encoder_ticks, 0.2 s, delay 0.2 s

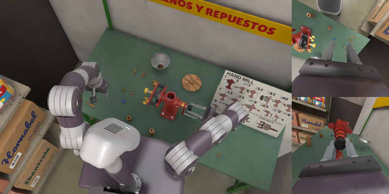R joints 42 87 12 73 -117 -93 161, 401 -228 159, 25 97 0, 87 -23 44, 32. L joints 6 -5 16 127 0 43 -5, 315 213 383, -1 0 -100, 0 100 0, 42. Torso joints 813. Base. Camera -156 -129 1515, 39 10 -91, 17 -98 -4
2524,3039,2183,2882,717,986,3878,32,2112,1989,2228,3495,2044,2534,1987,42,813,0,0,2048

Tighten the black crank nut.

2523,3037,2199,2865,719,978,3676,47,2112,1990,2228,3494,2044,2534,1987,42,813,0,0,2048
